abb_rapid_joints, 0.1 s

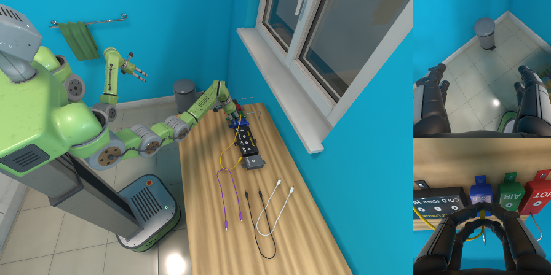R joints -9 50 2 51 13 -102 -17, 754 -170 78, 36 -26 -90, 56 83 -2, 0, tips 18 -4 146, 18 5 147, -18 8 147, -18 -7 147. L joints 38 -16 63 87 42 -121 112, 470 504 177, 45 36 -82, 37 -91 -19, 126, tips 18 74 147, 18 -74 147, -18 -74 147, -18 74 147. Torso joints 616. Base. Camera 136 -668 924, 37 47 -80, 76 -65 -3
T_ROB_R: MoveAbsJ [-9.0,50.3,1.8,51.3,13.3,-101.9,-16.8], vmax, fine, tool0;
T_ROB_R: g_MoveTo 0.0;
T_ROB_R: Set_thumb [18.4,-4.1,145.5];
T_ROB_R: Set_index [18.4,4.7,146.7];
T_ROB_R: Set_middle [-18.4,8.1,146.9];
T_ROB_R: Set_ring [-18.4,-6.8,146.7];
T_ROB_L: MoveAbsJ [38.3,-15.8,62.5,86.5,41.7,-121.1,112.3], vmax, fine, tool0;
T_ROB_L: g_MoveTo 126.1;
T_ROB_L: Set_thumb [18.4,74.0,146.6];
T_ROB_L: Set_index [18.4,-74.1,146.5];
T_ROB_L: Set_middle [-18.4,-74.1,146.5];
T_ROB_L: Set_ring [-18.4,74.1,146.5];
Set_torso [615.6];
Set_base [0.0,0.0,0.0];

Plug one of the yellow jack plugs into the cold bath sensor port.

T_ROB_R: MoveAbsJ [-8.9,50.4,1.6,51.0,13.1,-101.5,-16.9], vmax, fine, tool0;
T_ROB_R: Set_thumb [18.4,25.6,124.8];
T_ROB_R: Set_index [18.4,-38.4,110.7];
T_ROB_R: Set_middle [-18.4,-35.9,111.9];
T_ROB_R: Set_ring [-18.4,36.2,111.8];
T_ROB_L: MoveAbsJ [38.2,-15.7,62.5,86.5,41.6,-121.1,112.3], vmax, fine, tool0;
